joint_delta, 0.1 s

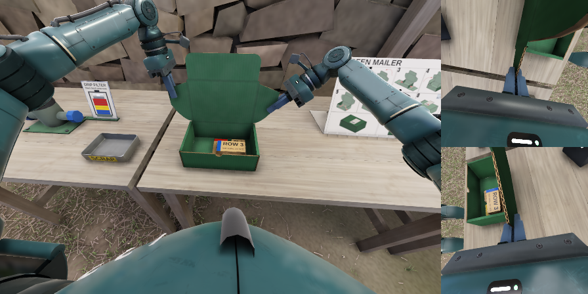R joints 79 33 -61 63 111 -85 -62, 584 -135 931, -2 70 -71, 100 1 -1, 2. L joints 103 30 -88 59 104 -98 -59, 582 204 974, -1 -17 -99, -100 0 1, 2. Torso joints 276. Base. Head 4 45. Camera 110 6 1206, 70 5 -71, 8 -100 0

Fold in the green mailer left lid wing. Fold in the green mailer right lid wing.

R506511482515511517511498 L501504500507500502514498 B500500500
